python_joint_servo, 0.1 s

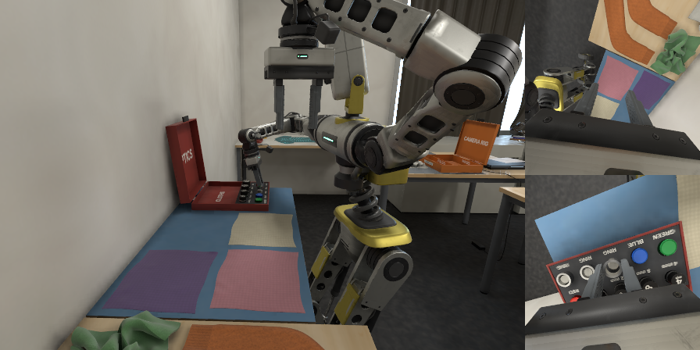R joints 56 89 -64 123 -83 93 -130, 272 -360 80, -24 8 -97, 29 96 0, 31. L joints 170 58 -132 98 130 -115 -57, 314 337 412, 0 0 -100, 100 -2 0, 50. Torso joints 419. Base. Camera 461 841 466, -16 -95 -28, -99 17 0
right.servo_j([0.971, 1.550, -1.115, 2.143, -1.457, 1.619, -2.261])
right.gripper.move(0.031)
left.servo_j([2.959, 1.015, -2.302, 1.710, 2.272, -2.007, -1.001])
left.gripper.move(0.050)
torso.move(0.419)
base.move(0.000, 0.000, 0.000)

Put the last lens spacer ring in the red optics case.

right.servo_j([0.971, 1.548, -1.113, 2.137, -1.460, 1.621, -2.265])
right.gripper.move(0.025)
